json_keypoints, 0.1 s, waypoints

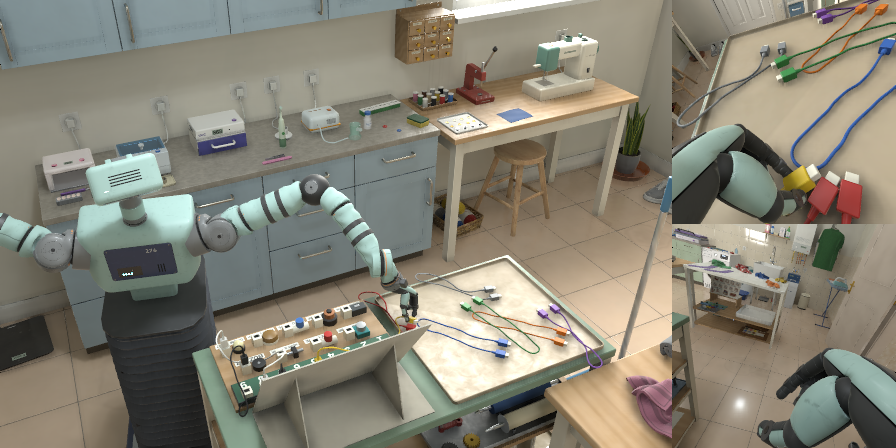R 430 -333 245, 0 50 -86, 100 0 0, 16, tips 12 20 104, 13 59 105, 6 36 62. L 337 749 26, 47 -2 -88, 53 -79 30, 5, tips 13 -26 104, 13 -52 105, 6 -36 59. Base. Camera 1745 297 1320, -82 14 -55, 18 98 -2
{"right": {"points": [429.9, -393.1, 349.0, 412.5, -332.7, 245.3, 448.2, -332.8, 245.3], "thumb": [12.5, 19.7, 104.1], "index": [12.9, 59.4, 105.4], "middle": [5.7, 36.5, 62.0]}, "left": {"points": [279.9, 750.9, 131.4, 343.6, 738.7, 29.6, 330.1, 758.6, 21.9], "thumb": [12.9, -26.4, 104.1], "index": [13.0, -52.3, 104.6], "middle": [5.6, -36.3, 58.7]}, "base": [0.0, 0.0, 0.000]}

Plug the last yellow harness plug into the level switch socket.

{"right": {"points": [430.0, -393.7, 348.8, 412.5, -333.3, 245.1, 448.3, -333.4, 245.2], "thumb": [12.6, 19.6, 104.0], "index": [12.2, 59.9, 105.8], "middle": [5.7, 37.5, 61.1]}, "left": {"points": [279.8, 751.2, 150.0, 342.0, 741.1, 47.4, 331.4, 756.9, 41.4], "thumb": [13.7, -37.7, 100.5], "index": [14.1, -42.7, 101.3], "middle": [5.6, -36.3, 55.7]}, "base": [0.2, -0.7, 0.000]}
